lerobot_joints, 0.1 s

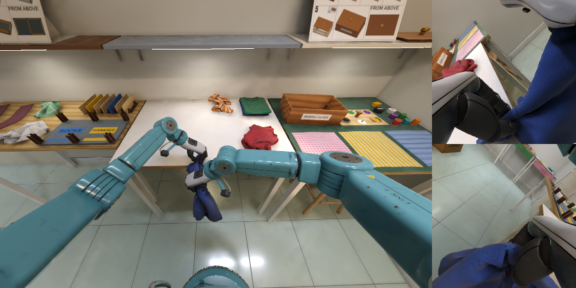R joints 72 16 -92 90 72 -44 -13, 425 66 794, 0 0 -100, 8 100 0, 0, tips -5 47 118, 19 35 119, 8 49 126. L joints 59 11 -42 54 72 -76 -68, 572 73 802, 1 0 -100, -3 100 0, 4, tips 14 -35 125, 21 -52 126, 4 -55 126. Torso joints 283. Base. Head -1 46. Camera 161 -2 1339, 69 -1 -72, -2 -100 0
{"right_j1.pos": 71.7, "right_j2.pos": 16.3, "right_j3.pos": -92.0, "right_j4.pos": 89.6, "right_j5.pos": 72.1, "right_j6.pos": -44.2, "right_j7.pos": -13.1, "right_grip.pos": 0, "right_thumb_x.pos": -4.9, "right_thumb_y.pos": 46.8, "right_thumb_z.pos": 117.9, "right_index_x.pos": 19.4, "right_index_y.pos": 35.2, "right_index_z.pos": 119.2, "right_middle_x.pos": 8.4, "right_middle_y.pos": 49.2, "right_middle_z.pos": 126.1, "left_j1.pos": 59.5, "left_j2.pos": 11.2, "left_j3.pos": -42.4, "left_j4.pos": 54.0, "left_j5.pos": 71.6, "left_j6.pos": -75.5, "left_j7.pos": -67.6, "left_grip.pos": 4, "left_thumb_x.pos": 13.7, "left_thumb_y.pos": -34.8, "left_thumb_z.pos": 124.9, "left_index_x.pos": 20.7, "left_index_y.pos": -51.8, "left_index_z.pos": 126.1, "left_middle_x.pos": 4.0, "left_middle_y.pos": -54.8, "left_middle_z.pos": 126.4, "t1.pos": 283.0, "forward.pos": 0.0, "left.pos": 0.0, "turn_left.pos": 0.0, "pan.pos": -1.0, "tilt.pos": 45.9}

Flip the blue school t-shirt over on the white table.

{"right_j1.pos": 71.5, "right_j2.pos": 16.6, "right_j3.pos": -92.5, "right_j4.pos": 91.7, "right_j5.pos": 70.3, "right_j6.pos": -44.4, "right_j7.pos": -10.9, "right_grip.pos": 0, "right_thumb_x.pos": 17.7, "right_thumb_y.pos": 67.8, "right_thumb_z.pos": 109.7, "right_index_x.pos": 17.7, "right_index_y.pos": 27.0, "right_index_z.pos": 114.2, "right_middle_x.pos": 4.7, "right_middle_y.pos": 37.7, "right_middle_z.pos": 119.5, "left_j1.pos": 57.9, "left_j2.pos": 12.7, "left_j3.pos": -42.5, "left_j4.pos": 58.3, "left_j5.pos": 71.4, "left_j6.pos": -76.3, "left_j7.pos": -65.2, "left_grip.pos": 0, "left_thumb_x.pos": 18.9, "left_thumb_y.pos": -68.1, "left_thumb_z.pos": 109.0, "left_index_x.pos": 18.8, "left_index_y.pos": -27.6, "left_index_z.pos": 114.0, "left_middle_x.pos": 5.3, "left_middle_y.pos": -40.7, "left_middle_z.pos": 119.4, "t1.pos": 283.1, "forward.pos": -0.1, "left.pos": 0.0, "turn_left.pos": 0.0, "pan.pos": -1.0, "tilt.pos": 45.9}
